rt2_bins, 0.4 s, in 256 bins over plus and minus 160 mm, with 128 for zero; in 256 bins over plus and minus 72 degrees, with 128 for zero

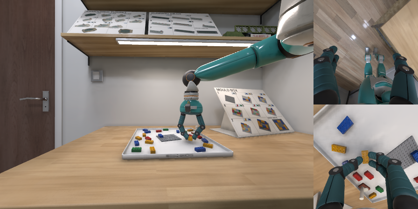R 360 -475 33, 1 1 -100, 94 35 1, 12, tips 0 -15 145, 12 13 147, -12 14 147. L 470 156 219, 0 0 -100, 0 -100 0, 126, tips 0 75 145, 12 -74 147, -12 -74 147. Base. Head -46 0. Camera 158 -65 160, 70 -72 0, -72 -70 0

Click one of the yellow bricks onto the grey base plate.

0 162 132 133 128 128 98 255 128 128 128 128 128 128 128 128 128 128 128 128 128 128 128 0 128 128 128 128 128 128 128 128 128 128 128 128 128 128
